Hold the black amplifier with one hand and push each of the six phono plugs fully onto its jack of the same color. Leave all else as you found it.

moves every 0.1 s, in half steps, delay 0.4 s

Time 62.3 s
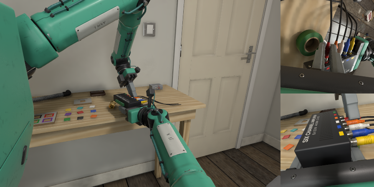C518 R485572418444507582583502556060e525568280 L494568432535578448545437436009e494467390

L498498500
L494492503
L491482507
R497496496 L486464514502502500500
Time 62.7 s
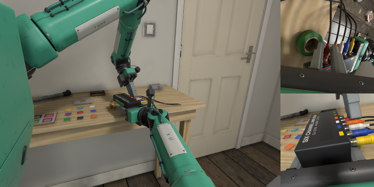C518 R484572418443507582582501557060e525569279 L494568432535578448545438436014e494467389

L481454523504508501503
L473470536516524502500
L467496547531540503500
L462510554537548505500e508512501
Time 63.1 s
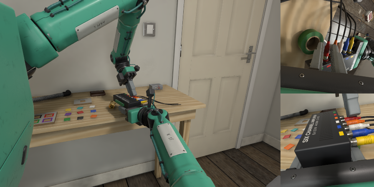C518 R485572418443507582582501557060e524569280 L493566434535578448544438436014e493466390

L462510556537550505504
L462510556539550504500
L466510554539550504500
L467512551537548505500
